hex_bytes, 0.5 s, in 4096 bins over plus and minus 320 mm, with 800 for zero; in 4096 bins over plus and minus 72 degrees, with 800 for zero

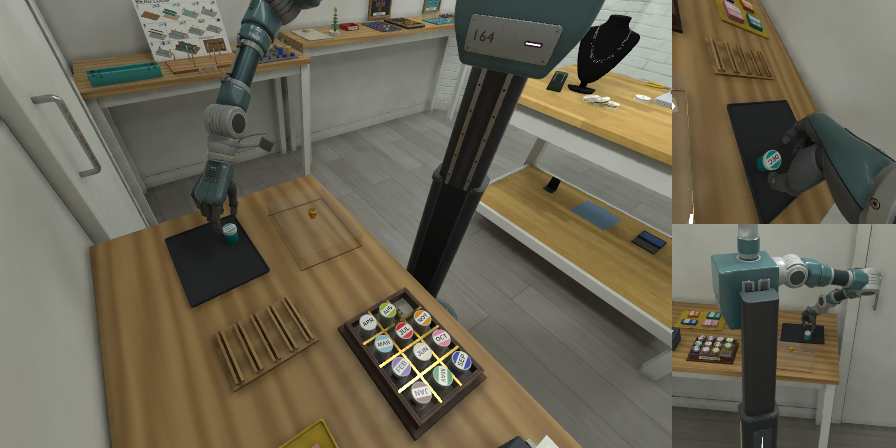R -241 512 542, 0 100 1, -26 1 -97, 32, tips 15 14 124, 15 79 126, 6 44 74, -10 40 66, -21 39 59. Base. Camera 586, 2 69 72, 100 -4 0

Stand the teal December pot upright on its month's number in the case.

7EA7FA817800800800ABD800800800800800800800800800800800800800800800800800800
